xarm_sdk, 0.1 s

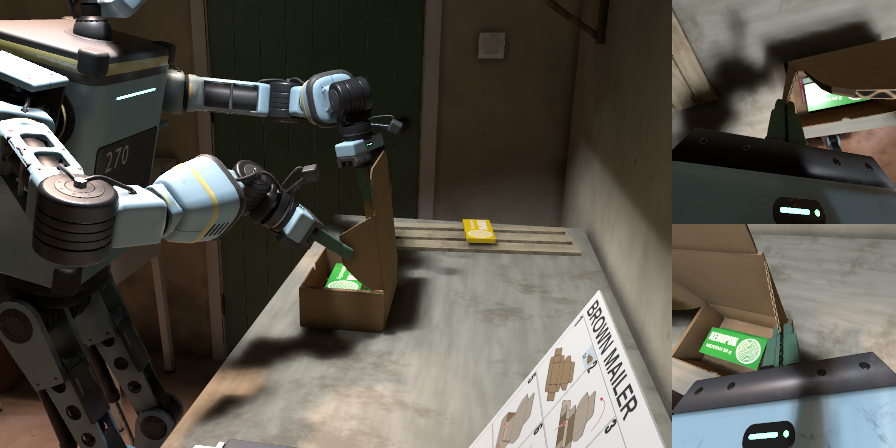R 552 -145 162, 76 29 -58, 40 -92 5, 2. L 567 123 193, 20 -3 -98, -45 -89 -7, 2. Base. Camera 712 -1236 556, -15 94 -30, 99 16 0
right.set_servo_cartesian([552.3, -144.8, 161.8, 175.0, -54.1, 27.5])
right.set_gripper_position(16)
left.set_servo_cartesian([567.1, 123.0, 192.6, -176.0, -11.2, -27.3])
left.set_gripper_position(15)
base.move(0.0, 0.0, 0.0)

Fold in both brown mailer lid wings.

right.set_servo_cartesian([548.1, -134.3, 159.6, 176.6, -55.3, 17.7])
right.set_gripper_position(1)
left.set_servo_cartesian([561.7, 113.8, 189.4, -176.0, -14.1, -18.6])
left.set_gripper_position(0)
base.move(-0.1, 0.2, 0.0)
